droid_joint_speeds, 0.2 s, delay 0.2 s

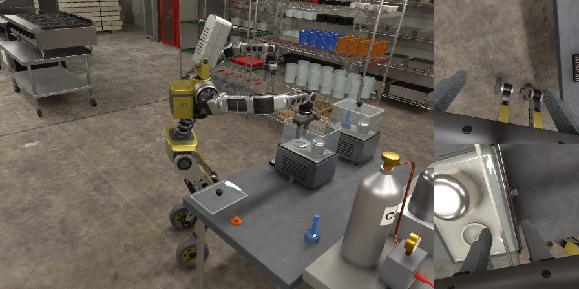R joints 115 54 -115 85 -75 86 90, 491 -337 272, 1 1 -100, -89 -46 -1, 43. L joints 120 33 -107 73 114 -97 38, 513 207 380, 0 0 -100, 0 -100 0, 110. Torso joints 366. Base. Camera -296 -1702 998, 22 86 -47, 97 -23 4

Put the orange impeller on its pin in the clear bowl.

[0.15, -0.02, 0.08, -0.06, 0.07, 0.22, -0.02, 0.59, 0.00, 0.00, 0.00, 0.01, 0.00, 0.00, 0.00, 0.00, 0.000, 0.000, 0.000, 0.00]
